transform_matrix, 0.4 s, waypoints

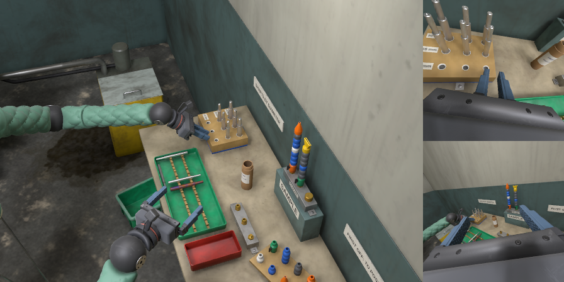R 767 -45 423, 57 82 -7, 82 -57 2, 110. L 825 538 97, 81 3 -59, 8 -100 5, 19. Base. Camera 862 -853 1459, -1 71 -71, 100 -1 -2
right matrix: 0.025 0.819 0.573 0.767 0.070 -0.573 0.817 -0.045 0.997 0.020 -0.072 0.423; gripper: 0.110
left matrix: 0.588 0.079 0.805 0.825 0.090 -0.995 0.031 0.538 0.804 0.054 -0.592 0.097; gripper: 0.019
base: 0.000 0.000 0.000

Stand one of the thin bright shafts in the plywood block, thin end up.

right matrix: 0.028 0.819 0.573 0.768 0.071 -0.573 0.816 -0.046 0.997 0.018 -0.074 0.422
left matrix: 0.927 0.179 0.328 0.789 0.196 -0.980 -0.017 0.465 0.319 0.080 -0.944 0.097
base: 0.000 0.000 0.001
